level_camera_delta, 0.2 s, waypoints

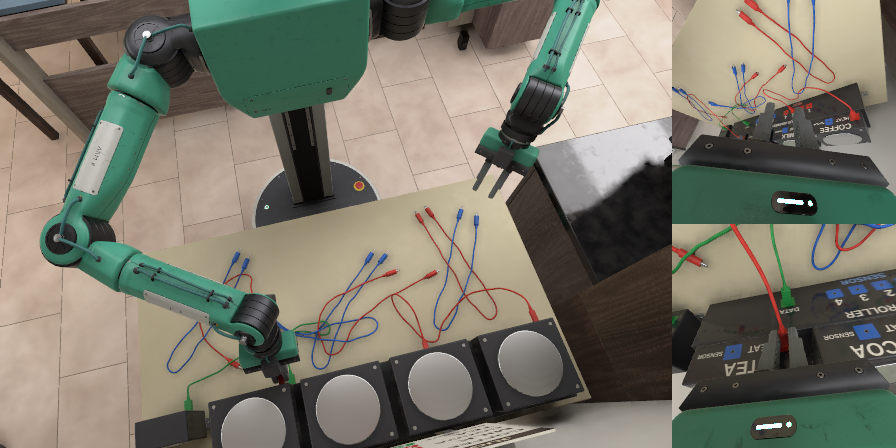R -160 959 71, 9 91 -39, 97 0 22, 12. L 291 839 448, -28 86 -42, 84 1 -54, 26. Base. Camera 1098, -4 91 40, 100 4 0

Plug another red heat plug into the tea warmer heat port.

R500500502501500500510 L500500500499499500500 B500500500
